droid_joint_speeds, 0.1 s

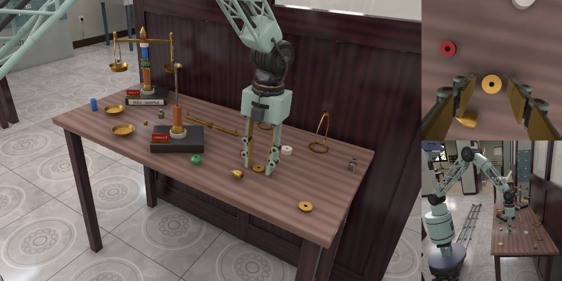R joints 30 46 94 0 40 -21, 746 -422 786, 0 0 -100, -15 -99 0, 58. Torso joints 11. Base. Camera -106 -638 1365, 79 35 -50, 42 -91 2

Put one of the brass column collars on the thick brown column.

[0.00, 0.00, 0.00, 0.00, 0.00, 0.00, 0.80, 0.000, 0.000, 0.000, 0.00]
